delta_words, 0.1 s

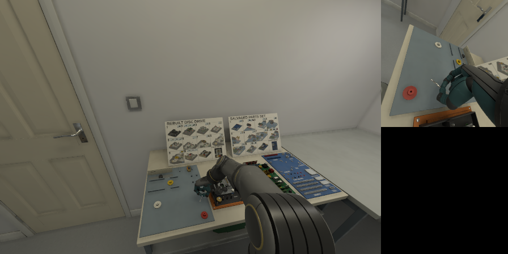R 57 565 388, 8 99 -15, -89 14 44, 0, tips 15 33 91, 17 44 92, 5 32 58. Base. Camera 629, 0 46 89, 100 0 0

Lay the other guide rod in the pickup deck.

R right 16 away 15 tipnear 2 cw 28 tipright 1t500504498i500496498m500500500
